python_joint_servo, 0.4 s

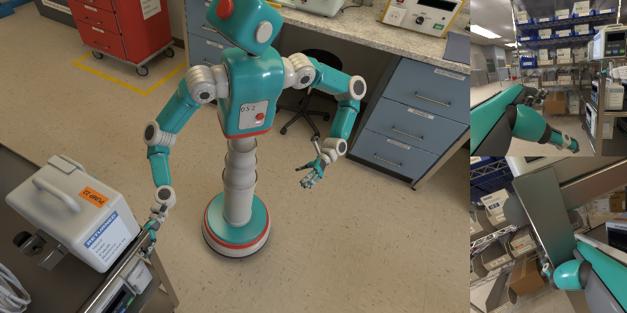R joints -1 42 -5 85 131 31 -1, 388 -383 823, 96 11 -25, 12 -99 -1, 0, tips 12 37 75, 14 40 81, 2 31 83, -8 36 80, -18 44 72. L joints 5 71 -45 111 7 27 90, 259 104 843, -3 -86 -51, -90 25 -36, 63, tips 10 8 81, 14 -69 82, 3 -70 83, -8 -70 80, -19 -69 68. Torso joints 330. Camera 703 -269 1563, -61 20 -77, 27 96 4
right.servo_j([-0.022, 0.739, -0.091, 1.488, 2.294, 0.545, -0.017])
right.gripper.move(0.000)
right.move_thumb(0.012, 0.037, 0.075)
right.move_index(0.014, 0.040, 0.081)
right.move_middle(0.002, 0.031, 0.083)
right.move_ring(-0.008, 0.036, 0.080)
right.move_little(-0.018, 0.044, 0.072)
left.servo_j([0.079, 1.234, -0.782, 1.930, 0.115, 0.472, 1.568])
left.gripper.move(0.063)
left.move_thumb(0.010, 0.008, 0.081)
left.move_index(0.014, -0.069, 0.082)
left.move_middle(0.003, -0.070, 0.083)
left.move_ring(-0.008, -0.070, 0.080)
left.move_little(-0.019, -0.069, 0.068)
torso.move(0.330)

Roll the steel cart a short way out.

right.servo_j([-0.046, 0.747, -0.058, 1.469, 2.274, 0.517, 0.020])
right.move_thumb(0.017, 0.059, 0.055)
right.move_index(0.013, 0.031, 0.077)
right.move_middle(0.005, 0.016, 0.073)
right.move_ring(-0.008, 0.030, 0.078)
right.move_little(-0.017, 0.041, 0.072)
left.servo_j([0.079, 1.230, -0.785, 1.965, 0.109, 0.433, 1.560])
